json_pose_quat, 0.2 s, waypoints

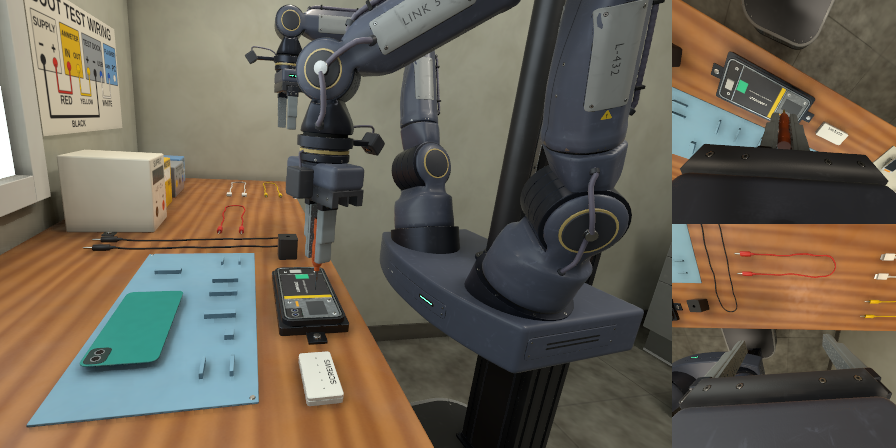R 362 -361 1070, 0 0 -100, 0 -100 0, 110. L 411 127 915, 0 0 -100, -30 96 0, 14. Camera 550 571 1085, -33 -90 -27, -94 32 7
{"right": {"position": [0.362, -0.361, 1.070], "rotation": [0.000, 1.000, 0.000, -0.001], "gripper": 0.110}, "left": {"position": [0.411, 0.127, 0.915], "rotation": [0.001, -0.150, 0.989, -0.001], "gripper": 0.014}}

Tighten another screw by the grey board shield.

{"left": {"position": [0.407, 0.127, 0.914], "rotation": [0.001, -0.372, 0.928, 0.000], "gripper": 0.000}}
